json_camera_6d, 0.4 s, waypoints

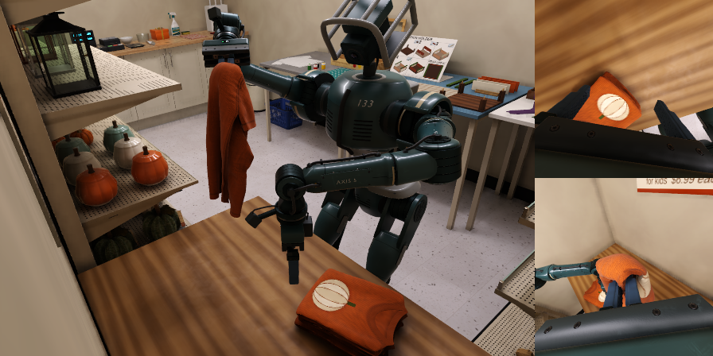R -94 -225 847, 5 82 -56, -100 5 0, 6. L 58 190 859, 5 87 49, 1 -49 87, 110. Base. Camera 1551, -6 -87 -49
{"right": {"position": [-0.094, -0.225, 0.847], "rotation": [-0.027, -0.563, -0.826, -0.999, 0.053, -0.004], "gripper": 0.006}, "left": {"position": [0.058, 0.190, 0.859], "rotation": [-0.999, 0.044, 0.031, 0.006, -0.489, 0.872], "gripper": 0.110}, "base": [0.000, 0.000, 0.000]}

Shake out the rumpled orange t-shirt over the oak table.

{"right": {"position": [-0.094, -0.237, 0.841], "rotation": [-0.044, -0.586, -0.809, -0.999, 0.052, 0.016], "gripper": 0.008}, "left": {"position": [0.058, 0.190, 0.859], "rotation": [-0.999, 0.044, 0.031, 0.006, -0.489, 0.872], "gripper": 0.110}, "base": [0.000, 0.000, 0.000]}
